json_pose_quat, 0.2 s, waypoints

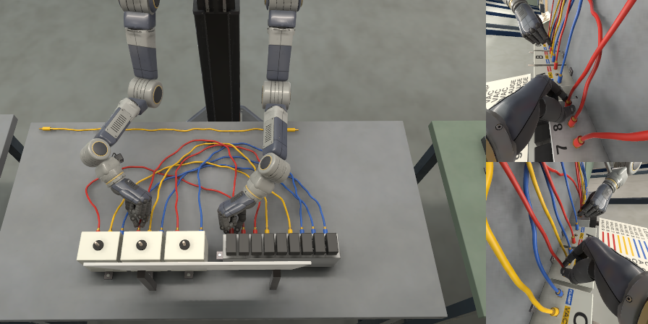R 660 -216 57, 75 -3 -67, 8 100 4, 0, tips 14 40 124, 16 56 125, 7 45 63, -10 43 56, -22 42 50. L 692 53 50, 70 -3 -71, 1 100 -3, 0, tips 19 -39 124, 17 -54 125, 6 -44 65, -9 -40 58, -21 -40 53. Base. Camera 1076 81 1202, -47 1 -88, 1 100 0
{"right": {"position": [0.660, -0.216, 0.057], "rotation": [0.409, 0.047, 0.912, 0.002], "gripper": 0.000, "thumb": [0.014, 0.040, 0.124], "index": [0.016, 0.056, 0.125], "middle": [0.007, 0.045, 0.063], "ring": [-0.010, 0.043, 0.056], "little": [-0.022, 0.042, 0.050]}, "left": {"position": [0.692, 0.053, 0.050], "rotation": [0.377, -0.004, 0.926, -0.016], "gripper": 0.000, "thumb": [0.019, -0.039, 0.124], "index": [0.017, -0.054, 0.125], "middle": [0.006, -0.044, 0.065], "ring": [-0.009, -0.040, 0.058], "little": [-0.021, -0.040, 0.053]}, "base": [0.000, 0.000, 0.000]}

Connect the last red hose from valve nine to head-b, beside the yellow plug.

{"right": {"position": [0.661, -0.216, 0.057], "rotation": [0.409, 0.047, 0.911, 0.002], "thumb": [0.018, 0.065, 0.113], "index": [0.021, 0.031, 0.113], "middle": [0.007, 0.044, 0.064], "ring": [-0.010, 0.043, 0.057], "little": [-0.021, 0.042, 0.050]}, "left": {"position": [0.692, 0.054, 0.053], "rotation": [0.384, -0.007, 0.923, -0.017], "thumb": [0.018, -0.068, 0.110], "index": [0.021, -0.029, 0.111], "middle": [0.006, -0.045, 0.062], "ring": [-0.009, -0.041, 0.057]}}
